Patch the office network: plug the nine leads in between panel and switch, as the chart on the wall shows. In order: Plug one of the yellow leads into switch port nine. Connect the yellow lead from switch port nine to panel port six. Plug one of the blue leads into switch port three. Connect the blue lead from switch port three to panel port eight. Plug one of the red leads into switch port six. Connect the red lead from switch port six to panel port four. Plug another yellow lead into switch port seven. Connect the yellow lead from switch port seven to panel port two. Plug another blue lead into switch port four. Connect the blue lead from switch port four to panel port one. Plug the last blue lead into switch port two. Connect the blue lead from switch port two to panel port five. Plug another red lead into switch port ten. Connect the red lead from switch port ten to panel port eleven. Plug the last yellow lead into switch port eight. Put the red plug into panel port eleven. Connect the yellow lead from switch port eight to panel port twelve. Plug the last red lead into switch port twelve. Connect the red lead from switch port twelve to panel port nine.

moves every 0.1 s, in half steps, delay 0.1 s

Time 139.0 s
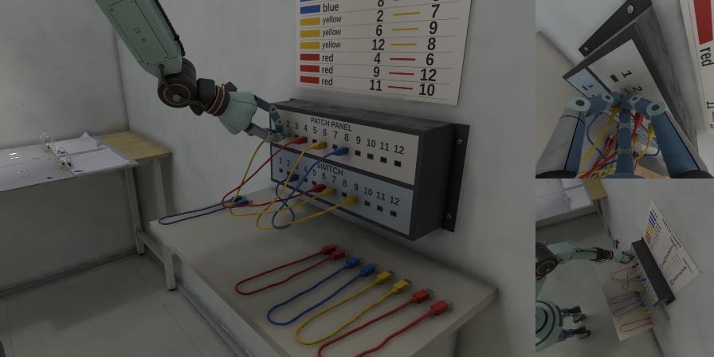C520 R505550467577550540562456435005t500484646i501501644m487508645e429455390

R509500506
R511500507i497498498m506495496
R511502507t500506497i496498497m507494495
R509502506t500507497i495497497m509494495
Rt500508497i496497497m509494495
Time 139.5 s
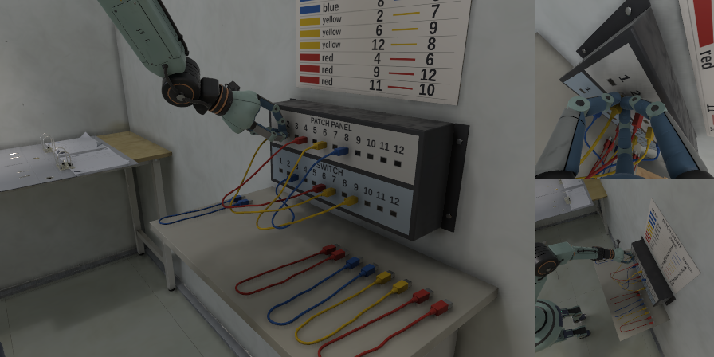C520 R507550468577550540562456435004t500485645i500500643m487507645e429456390

hold
hold
R502502501t500504498i498498499m505497498
R497504495t500499500i500499500m500499500
R481508485503500497500t500498500i502501500m498501500
R467510477506500491500t500496500i503502500m497501500
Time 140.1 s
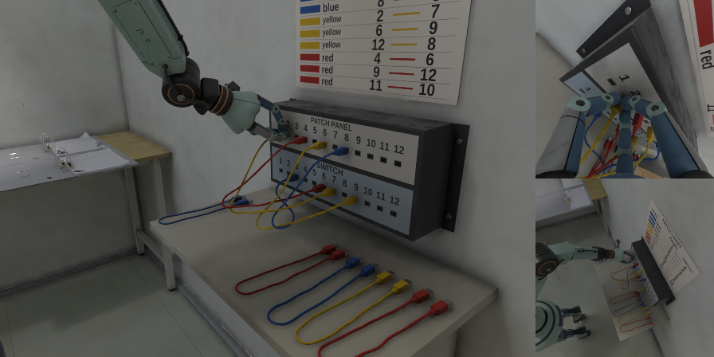C520 R506550468577549540562456435005t500484646i500500644m487508645e429455390

R474504483
R489502495t500499500m499500500
Rt500501500i507504501m501499500
Rt500503501i501500503m502499501
Rt500503501i501500503
